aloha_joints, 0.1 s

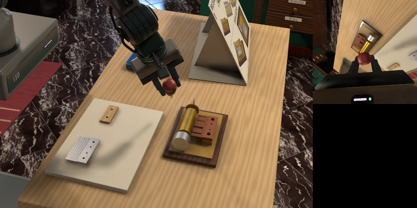R joints 26 34 9 103 33 40 8, 602 -80 212, 26 37 -89, -73 -53 -43, 33. Torso joints 596. Base. Camera 824 -1094 898, -20 79 -58, 96 27 4
[0.446, 0.600, 0.159, 1.791, 0.578, 0.703, 0.145, 0.30, 0.596, 0.000, 0.000, 0.000]

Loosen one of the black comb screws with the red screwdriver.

[0.286, 0.546, 0.110, 1.798, 0.431, 0.530, 0.140, 0.00, 0.596, 0.000, 0.000, -0.001]
